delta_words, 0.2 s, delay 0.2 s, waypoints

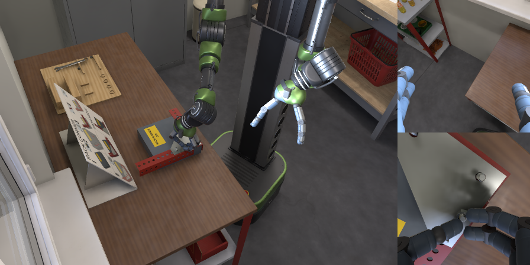R -6 1162 965, 1 100 -1, 92 -1 -38, 1, tips 0 -10 129, 12 11 131, -12 6 130. L 271 817 753, -27 77 -59, -85 11 52, 126, tips 0 75 145, 12 -74 147, -12 -74 147. Base. Camera 1229, 3 74 67, 100 -4 0

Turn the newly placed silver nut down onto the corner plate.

R left 5 down 1 away 7 tipaway 1 cw 66 close 1t500504498i500496498m500501501 L right 0 B500500500
